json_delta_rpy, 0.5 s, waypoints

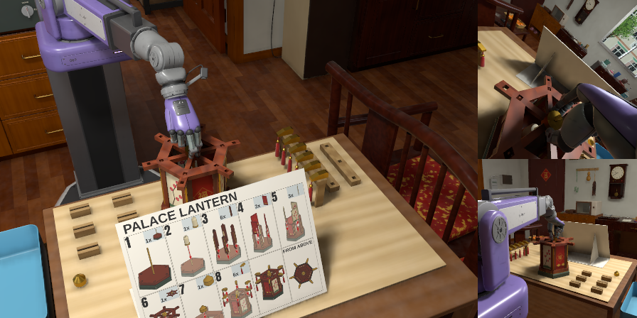R 712 176 1018, 1 0 -100, 100 -2 1, 29, tips 14 25 122, 23 69 123, 7 69 123, -8 28 65, -17 31 56. Base. Camera 1679 -76 1803, -72 28 -64, 37 93 -1

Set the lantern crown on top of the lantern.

{"arm": {"position": {"x": -0.2, "y": -0.4, "z": 6.0}, "grip": 0.37, "thumb": {"thumb_x": 0.0, "thumb_y": -3.6, "thumb_z": 0.3}, "index": {"index_x": 0.2, "index_y": 3.7, "index_z": 0.2}, "middle": {"middle_x": 0.1, "middle_y": 3.5, "middle_z": 0.3}, "ring": {"ring_x": -0.5, "ring_y": 0.0, "ring_z": 0.5}}, "base": {"forward": 0.0, "left": -0.1, "turn_left": 0.0}}
